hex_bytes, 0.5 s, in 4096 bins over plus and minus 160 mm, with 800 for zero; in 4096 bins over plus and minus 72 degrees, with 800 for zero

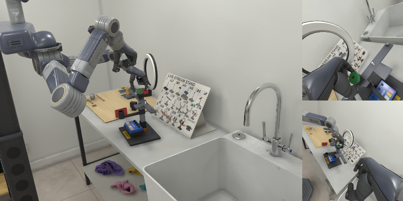R -144 336 1245, -14 98 10, 56 0 83, 23, tips 16 20 107, 17 74 107, 6 43 74, -10 40 66, -22 39 59. L -106 554 1635, 0 100 -1, -100 0 -4, 28, tips 16 -16 125, 15 -77 125, 6 -43 72, -10 -41 62, -21 -39 56. Base. Camera 828, -3 36 93, 100 8 0

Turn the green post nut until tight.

7F9801801800800800C338008008008008008008008008008008008008008008007F77FF80680C80416ABC07FA7CC80080082C80080080080080080180E7FD806819800800800
